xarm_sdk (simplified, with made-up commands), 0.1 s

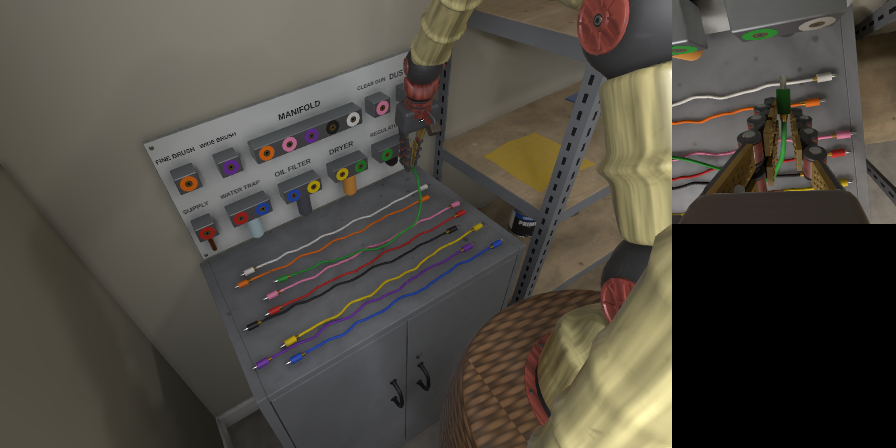R 732 -130 162, 18 1 -98, 2 -100 0, 12. Base. Camera -45 309 781, 71 -19 -68, -36 -93 -11
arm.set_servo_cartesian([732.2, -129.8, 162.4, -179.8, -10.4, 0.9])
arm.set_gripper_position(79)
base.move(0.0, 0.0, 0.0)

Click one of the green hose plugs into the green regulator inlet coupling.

arm.set_servo_cartesian([742.3, -121.6, 154.6, -179.9, -10.8, 6.9])
arm.set_gripper_position(0)
